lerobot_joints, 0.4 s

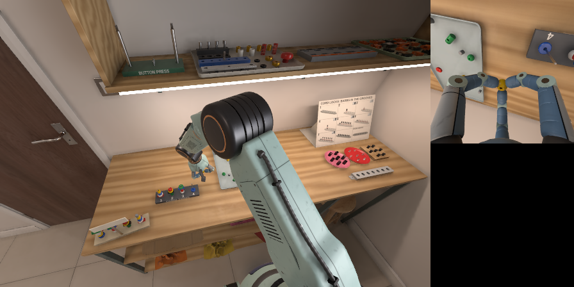R joints -25 44 96 -30 36 -20, 526 180 95, 19 -20 -96, 35 93 -13, 15, tips 0 -15 132, 13 7 132, -14 8 132. Torso joints 320. Base. Camera 48 197 774, 70 -11 -71, -16 -99 0
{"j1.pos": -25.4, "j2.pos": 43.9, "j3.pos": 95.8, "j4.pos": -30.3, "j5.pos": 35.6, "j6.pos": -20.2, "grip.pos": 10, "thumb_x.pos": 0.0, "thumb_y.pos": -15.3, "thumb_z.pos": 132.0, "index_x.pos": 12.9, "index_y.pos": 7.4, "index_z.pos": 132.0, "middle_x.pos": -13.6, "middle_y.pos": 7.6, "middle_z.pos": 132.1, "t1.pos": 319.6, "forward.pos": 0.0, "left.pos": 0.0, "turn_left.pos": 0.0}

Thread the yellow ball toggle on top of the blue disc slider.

{"j1.pos": -33.4, "j2.pos": 43.3, "j3.pos": 97.2, "j4.pos": -29.7, "j5.pos": 39.5, "j6.pos": -6.2, "grip.pos": 0, "thumb_x.pos": 0.0, "thumb_y.pos": -12.2, "thumb_z.pos": 130.0, "index_x.pos": 6.9, "index_y.pos": 4.4, "index_z.pos": 128.0, "middle_x.pos": -7.0, "middle_y.pos": 4.1, "middle_z.pos": 127.6, "t1.pos": 319.6, "forward.pos": 0.0, "left.pos": -0.1, "turn_left.pos": 0.0}
